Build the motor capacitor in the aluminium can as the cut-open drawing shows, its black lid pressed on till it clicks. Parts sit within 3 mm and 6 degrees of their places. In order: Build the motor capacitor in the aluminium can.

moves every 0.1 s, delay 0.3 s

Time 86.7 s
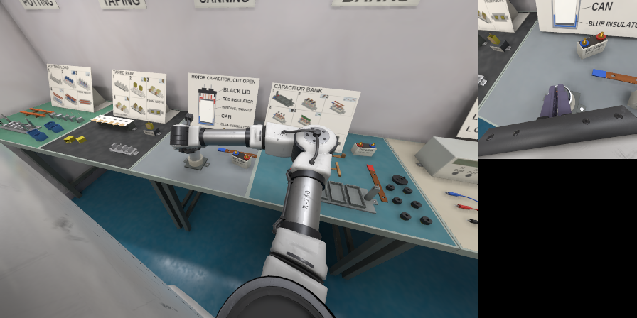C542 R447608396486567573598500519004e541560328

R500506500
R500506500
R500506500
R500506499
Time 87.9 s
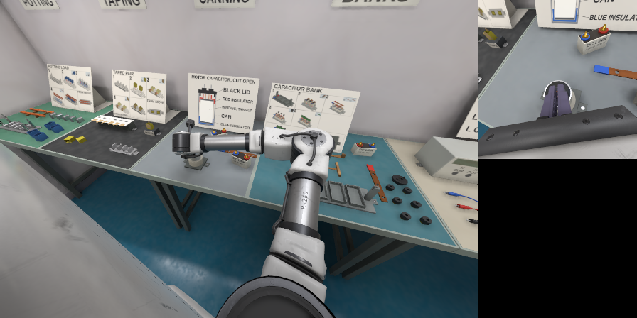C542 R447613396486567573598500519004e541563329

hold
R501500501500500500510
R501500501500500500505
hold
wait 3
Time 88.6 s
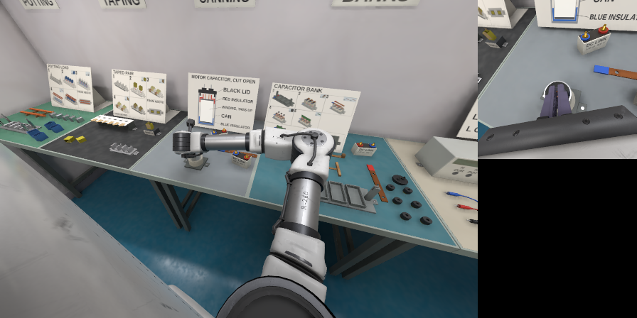C542 R447613397486567573598500519004e541563328

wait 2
R500494500
R501485499
R507473499
R516466498500502500500
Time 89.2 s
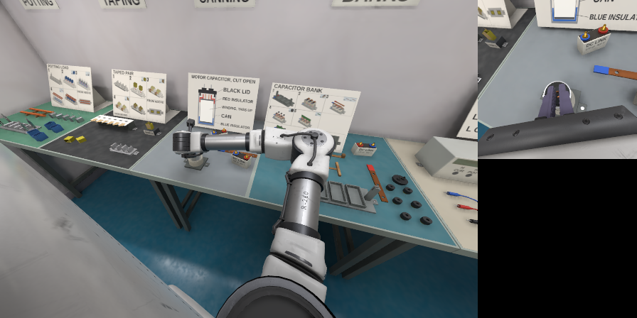C542 R447613397486567573598500519009e541563328

R533471497500506500500
R548481495500511500500
R558491494501515500500
R559496493501518500500
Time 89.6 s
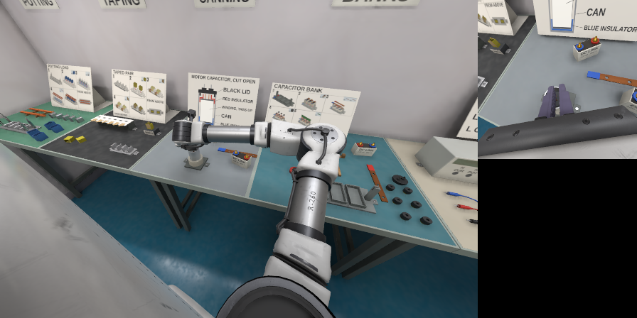C542 R452602396487567573598500518009e543558326

R558499494501519500500
R555499494500520499500
R553500495500520499500
R551500494500520499500e513493486
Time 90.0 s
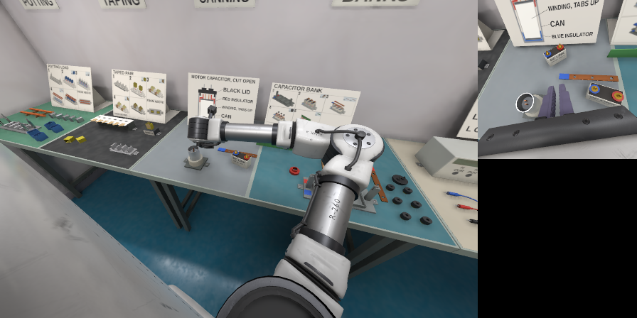C542 R475599393503566575600500496009e555554318

R550502494501520500500e513494486
R549503494501520500500
R549507494501520500500
R550510494500520499500
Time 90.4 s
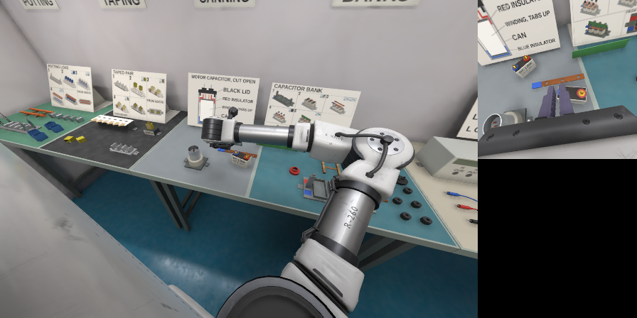C542 R498599390526566571594500466009e564552310

R551515494500520499500
R550518494500519499500
R551524494501519500500
R550528494501518500500
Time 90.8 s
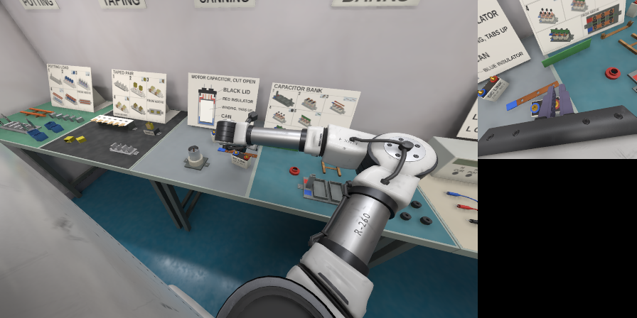C542 R519602387545565561581500441009e568553305

R546531494501515500500
R539530495500511499500
R530524496500507499500
R521518497
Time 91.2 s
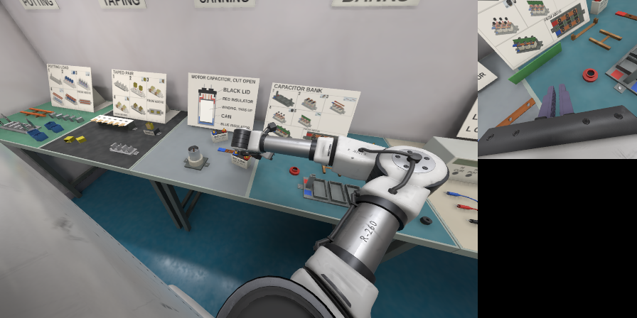C542 R536612384557565550566500425009e572557302

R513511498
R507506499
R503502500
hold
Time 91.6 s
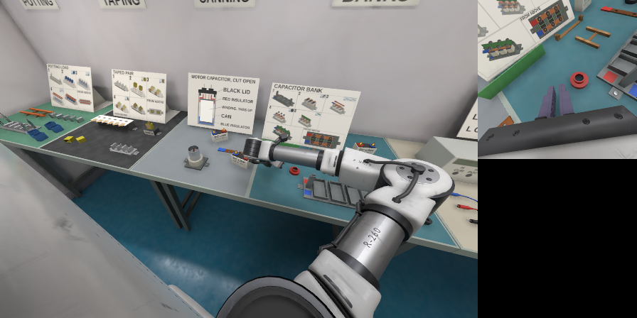C542 R548621383562564545559500419009e576562299

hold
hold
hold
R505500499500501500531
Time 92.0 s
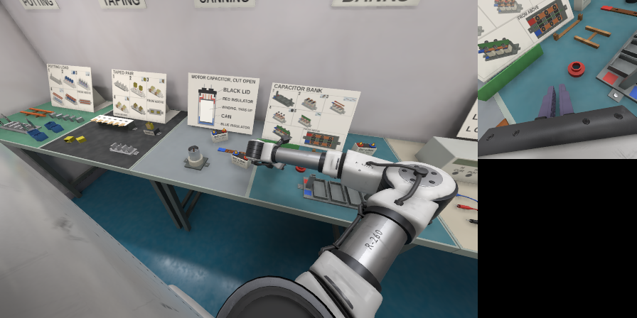C542 R549622383562564546559500420009e577562298

R512501498500503500500
R525502496500507500500e506498491
R534503494500510500500e506497490
R536504494500511500500e508502489
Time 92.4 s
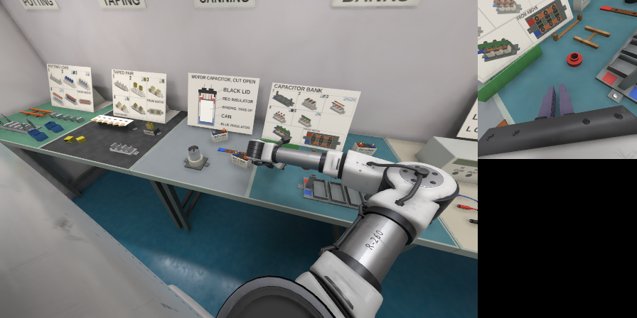C542 R550622382562564545559500419009e578562298

R530507494500509500500e506505492
R519511497500506500500
R508512499
R501510500
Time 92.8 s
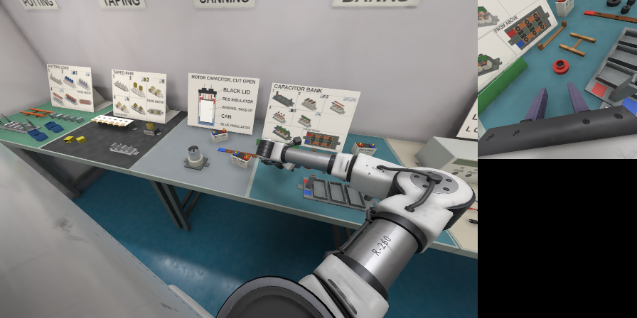C542 R563624380567564537548500412040e580562294

R500507500
R500504500
hold
hold
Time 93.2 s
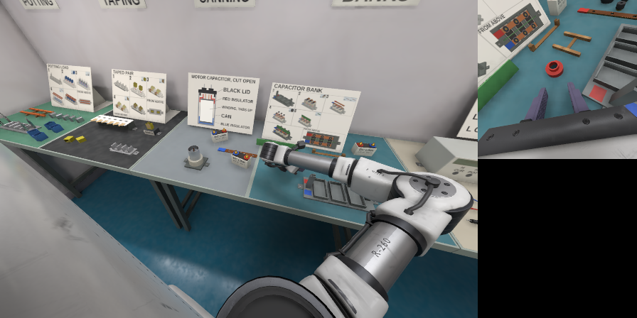C542 R566628379569564534544500410040e581565294

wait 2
R500493500
R499487499
R496482498
R493483497
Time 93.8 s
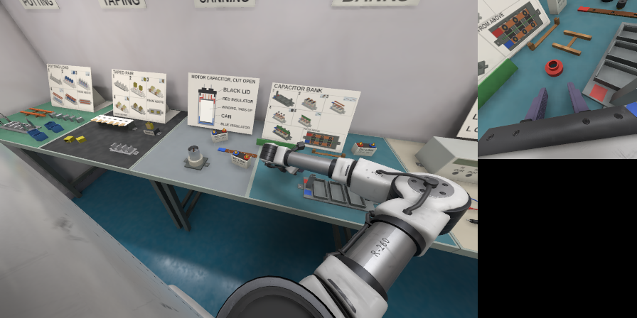C542 R566628379569564534544500410040e581565293

R493487497
R495493497
hold
hold
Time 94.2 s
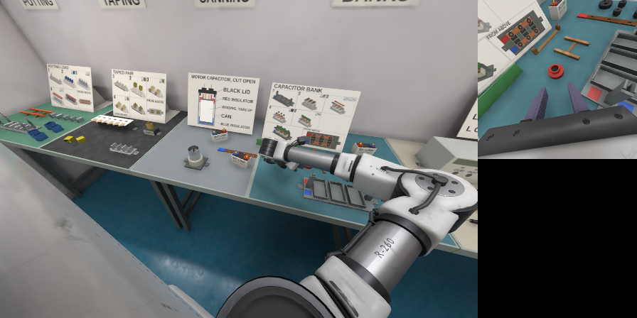C542 R564621378569564534544500410040e581562293

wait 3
R505501503500501500500
R513502507500503500500
R525503513500506500500
R534504518500509500500
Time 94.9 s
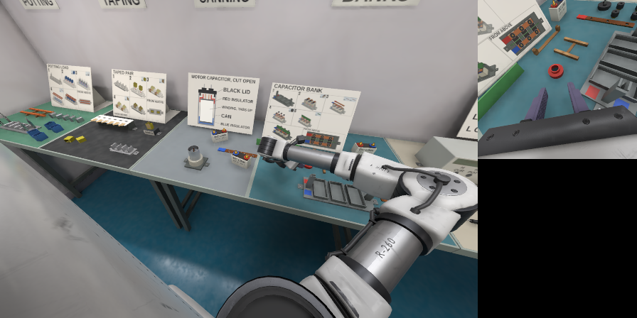C542 R564620378569564534544500410040e581561293

R538506519500510500500
R534508517500510500500
R522511512
R510514506501503500500
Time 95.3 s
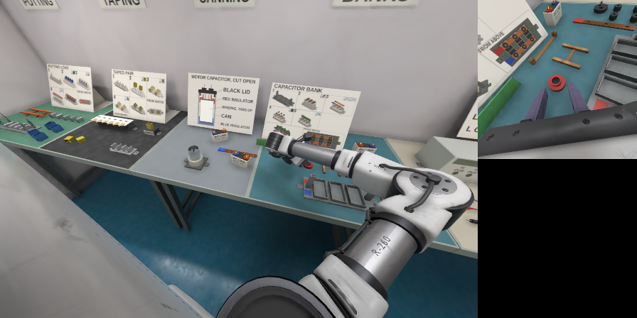C542 R575622384572564527535500406040e580563294

R503513501
R500508500500500500500
R500504500
hold
